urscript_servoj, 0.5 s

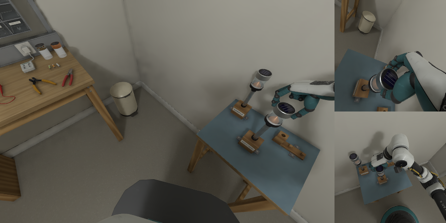R joints 34 46 118 71 -101 -7, 476 -313 1036, 0 0 -100, 77 64 0, 49, tips 15 15 124, 25 79 125, 6 79 125, -10 42 56, -22 42 51. Torso joints 318. Base. Camera 95 12 1411, 59 15 -79, 23 -97 -2
servoj([0.5970, 0.7960, 2.0566, 1.2374, -1.7615, -0.1266])
rq_move(124)
set_thumb([0.015, 0.015, 0.124])
set_index([0.025, 0.079, 0.125])
set_middle([0.006, 0.079, 0.125])
set_ring([-0.010, 0.042, 0.056])
set_little([-0.022, 0.042, 0.051])
set_torso([0.318])
set_base([0.000, 0.000, 0.0000])

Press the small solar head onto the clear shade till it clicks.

servoj([0.5918, 0.7994, 2.0590, 1.2386, -1.7567, -0.1268])
rq_move(164)
set_thumb([0.019, 0.056, 0.111])
set_index([0.022, 0.058, 0.121])
set_middle([0.006, 0.058, 0.119])
set_ring([-0.010, 0.043, 0.056])
set_little([-0.021, 0.041, 0.051])
set_base([0.000, 0.000, 0.0005])
